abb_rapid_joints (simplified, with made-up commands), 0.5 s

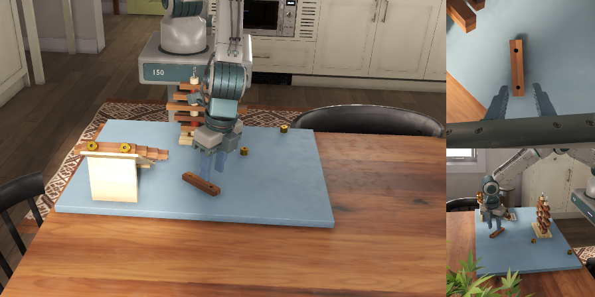R joints -25 60 -20 71 14 58 -47, 671 126 834, -9 -12 -99, -78 62 0, 38. Torso joints 536. Camera 1604 166 1402, -88 -2 -48, -3 100 3
MoveAbsJ [-24.9,60.2,-20.4,70.8,14.4,57.9,-46.6], v10, fine, tool0;
g_MoveTo 38.0;
Set_torso [535.8];

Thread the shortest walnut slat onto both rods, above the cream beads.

MoveAbsJ [-24.3,61.5,-20.1,68.9,15.0,58.4,-46.0], v20, fine, tool0;
